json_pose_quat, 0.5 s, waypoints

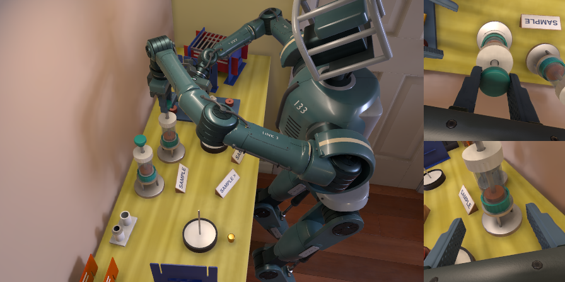R 458 -175 134, 39 82 -41, 90 -44 -1, 78. L 499 -86 232, 0 0 -100, 23 97 0, 32. Base. Camera 343 827 1075, 1 -67 -74, -100 -1 0
{"right": {"position": [0.458, -0.175, 0.134], "rotation": [0.290, -0.713, -0.445, -0.458], "gripper": 0.078}, "left": {"position": [0.499, -0.086, 0.232], "rotation": [0.001, 0.117, 0.993, 0.002], "gripper": 0.032}, "base": [0.000, 0.000, 0.000]}

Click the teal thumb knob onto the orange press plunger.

{"left": {"position": [0.500, -0.086, 0.208], "rotation": [0.000, 0.116, 0.993, 0.001], "gripper": 0.023}}
